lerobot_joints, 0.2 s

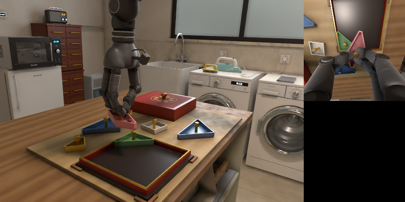R joints 121 10 -119 95 -64 28 95, 778 68 149, 2 1 -100, 19 98 2, 2, tips 0 -13 177, 15 13 179, -15 10 177. Torso joints 623. Camera 398 580 352, 47 -84 -28, -87 -49 3
{"j1.pos": 121.2, "j2.pos": 9.7, "j3.pos": -119.1, "j4.pos": 94.6, "j5.pos": -63.5, "j6.pos": 27.6, "j7.pos": 94.9, "grip.pos": 1, "thumb_x.pos": 0.0, "thumb_y.pos": -13.2, "thumb_z.pos": 176.7, "index_x.pos": 15.2, "index_y.pos": 13.1, "index_z.pos": 178.6, "middle_x.pos": -15.2, "middle_y.pos": 9.9, "middle_z.pos": 177.4, "t1.pos": 623.0}

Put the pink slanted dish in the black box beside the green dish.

{"j1.pos": 123.1, "j2.pos": 12.9, "j3.pos": -119.1, "j4.pos": 102.9, "j5.pos": -61.4, "j6.pos": 26.4, "j7.pos": 87.8, "grip.pos": 0, "thumb_x.pos": 0.0, "thumb_y.pos": -9.2, "thumb_z.pos": 176.0, "index_x.pos": 15.2, "index_y.pos": 8.4, "index_z.pos": 176.8, "middle_x.pos": -15.2, "middle_y.pos": 9.8, "middle_z.pos": 177.2, "t1.pos": 621.9}
